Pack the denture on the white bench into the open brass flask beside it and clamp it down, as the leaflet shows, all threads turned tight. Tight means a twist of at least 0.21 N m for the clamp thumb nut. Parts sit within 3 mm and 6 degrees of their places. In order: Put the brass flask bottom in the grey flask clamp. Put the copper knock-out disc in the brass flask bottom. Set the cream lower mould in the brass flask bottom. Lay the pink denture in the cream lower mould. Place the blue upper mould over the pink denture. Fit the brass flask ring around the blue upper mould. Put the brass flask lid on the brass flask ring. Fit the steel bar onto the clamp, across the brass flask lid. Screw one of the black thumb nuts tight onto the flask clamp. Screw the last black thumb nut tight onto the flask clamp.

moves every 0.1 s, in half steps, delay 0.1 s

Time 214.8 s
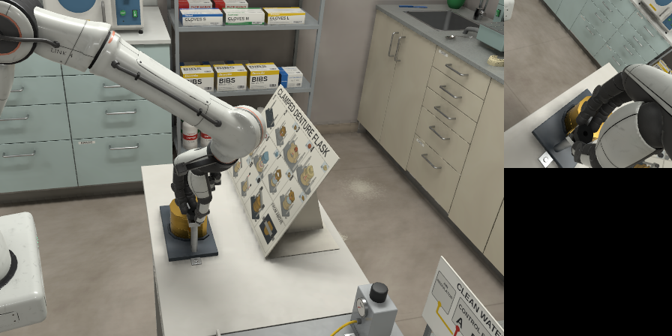C532 R478676484500600501442499581023t522546676i534590678m509590677r486558592l470556583e412563444

R498496499500536500500t502525491i498486496r500500496l501501496
R496496499500558500500t502524492m499487495r500500496
R496496499500578498500t502523492r500501496l501501497
R496494499500586498500t502522493m500489496r500501496l500501497
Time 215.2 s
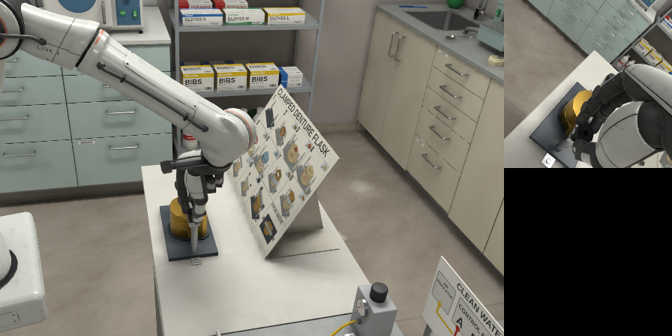C532 R478676483499600500472500596020t522547676i534589678m508588677r486558587l470557578e402559441

R496494499500588498500t502520493i497488496m500490496r500501496l500501497
R496496499500582498500t502519494i498489497r500501496l500501497
R496496499499574496500t501518495i498490497m500491497r499501496l500501497
R496496499499568496500t501517495
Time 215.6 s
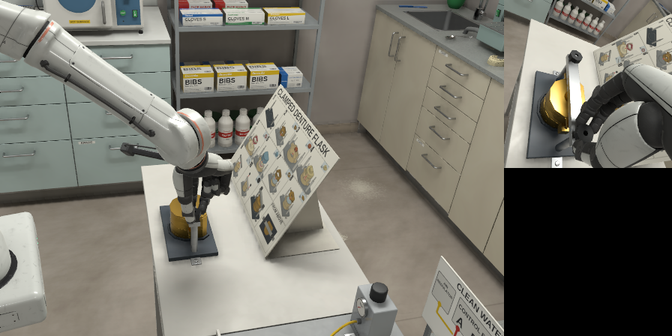C532 R478676483498600499535501594020t522547676i534589678m508589677r486559582l470558574e384555439

R496496499499560496500t501516495m500492497r499502498l500501498
R498496499499550496500t501515496i498491498
R498496499500542498500t501514496m500492497r500502499
R498496499498536499500t501513496i498492497m500493497
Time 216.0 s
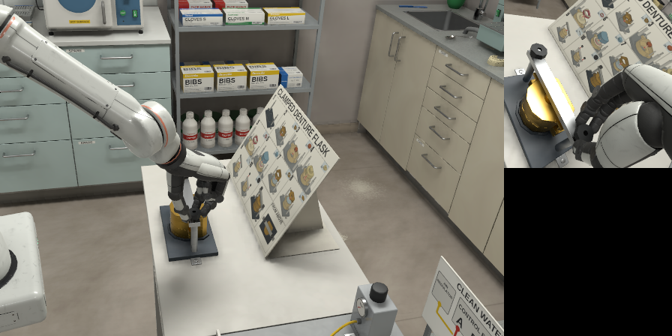C532 R477676484499600499571501571021t521547676i534589678m508589678r485561580l469559572e373554438

R498496499498532499500t501511496i498492497
R498496499500526498500t501510497m500494498
R498496499500522498500i498492498
R498496499498520499500t501514496i498490497m500492497
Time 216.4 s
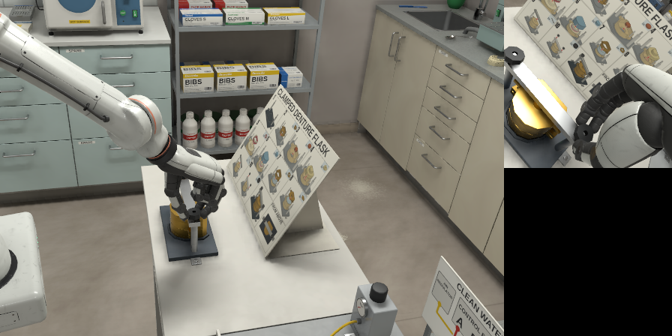C532 R477676484499600499585501553021t521547676i534589678m508589678r486561579l469559572e369554437

R498496499498518499500t501515495m500491496
R498496499498518500500
R498496499500518500500t501514496
R498496499500516500500t502515496
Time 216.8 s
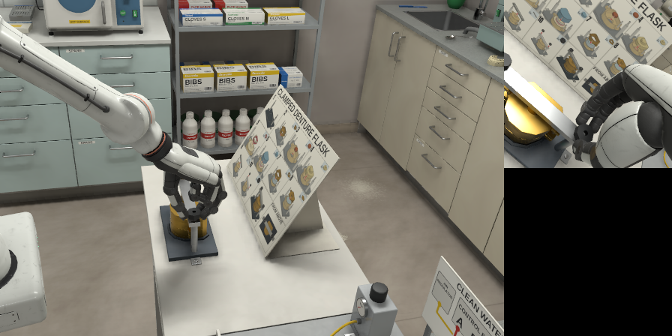C532 R477676484499600499592501540021t521547676i534589678m508589677r486561579l469559572e368554436

R498496499498516499500i498489497
R498496499498518499500
R498496499498520500500
R498496499498522500500
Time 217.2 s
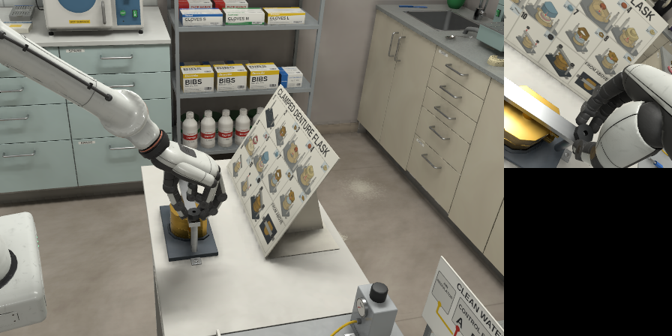C532 R477676484499600499596501527021t521547676i534589678m508589677r486561579l469559572e368554436

R498496499498524500500t501513496i498490497m500492497
R498496499500530500500
R498498499498538500500t501511496i498491497
R498496499498550499500
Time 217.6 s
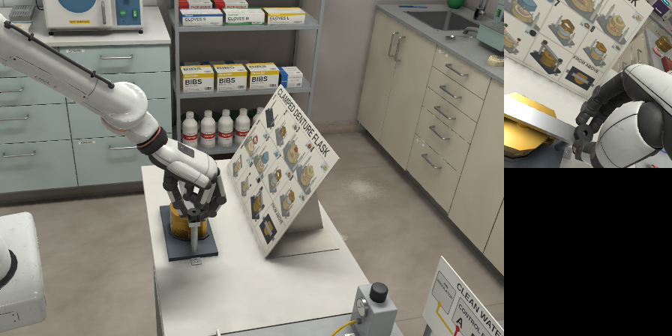C532 R477676484499600499600501506021t522547676i534590678m508590678r486561579l469559572e370554436

R498496500498562499500m500493497
R498496500498574500500t501514496i498490497m500492497
R500496500498582500500t501516495i498488496m500490496
R500496500498588500500t501517495
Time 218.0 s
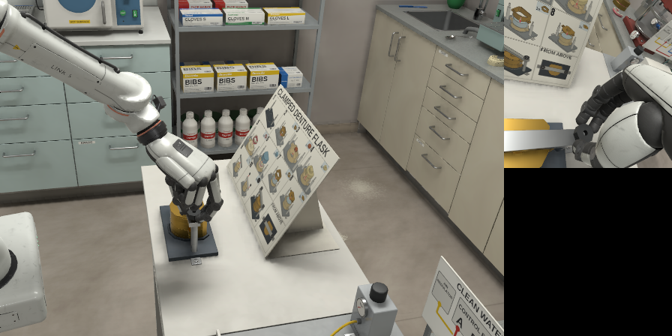C532 R477676484499600500591501458021t522547676i534590678m508589677r486561579l469559572e379554442

R500496500498594500500i498488497
R500496500496598501500
R500496500499600502500i498489497
R500498498499600502500t501516495i498490497m500492497
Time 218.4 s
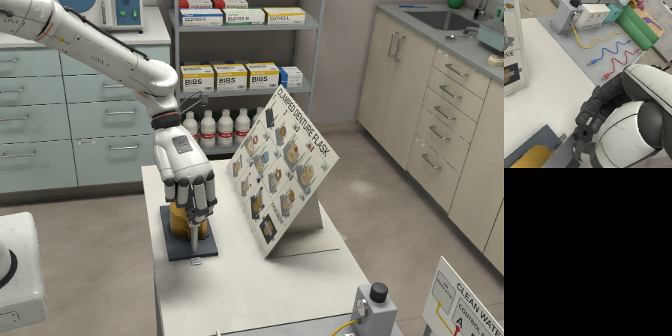C532 R478676484500600499540499408021t522547676i534589678m508589677r486561579l469559572e395559457

R500498498499600502500t500514496m500493497
R500498498500598502500t500513496i498491497
R499498496500600502500
R499496496500598502500t500512497m500494498
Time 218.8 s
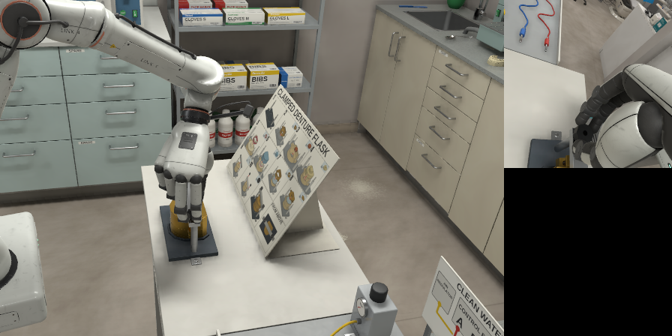C532 R478676485499600499465499406021t522547676i535589678m509589677r486561579l469559572e411567464

R499498496500600502500i498492498
R499498496502600500500
R499496496502596500500
R499496494502592500500
